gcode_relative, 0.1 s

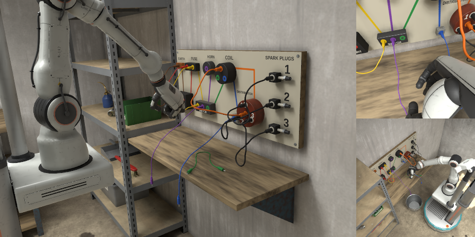R 552 200 964, -6 61 -79, 83 -41 -38, 21, tips 24 37 154, 24 97 156, 8 62 105, -14 58 93, -30 55 84. Base. Camera -118 -1049 1315, 49 83 -26, 85 -52 -7

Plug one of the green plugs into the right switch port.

G91 G1 X-4.2 Y-3.3 Z-1.5 A0.1 B-0.2 C1.4 S21.3
